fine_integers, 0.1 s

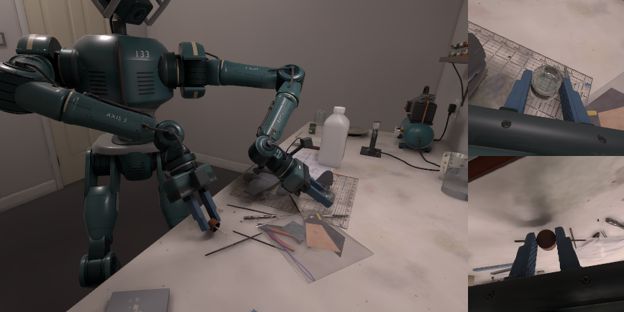R 496 181 31, 47 35 -81, -60 80 0, 26. L 468 497 33, 41 73 -54, 87 -49 -1, 38. Camera 979 82 370, -89 28 -35, 29 96 3
49562,18067,3053,-7956,24074,2547,2555,46821,49667,3265,-20723,-12089,-11239,3798

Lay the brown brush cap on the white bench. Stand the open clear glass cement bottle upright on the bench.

49561,18067,2804,-7956,24072,2548,32,46822,49663,3299,-20722,-12086,-11246,0
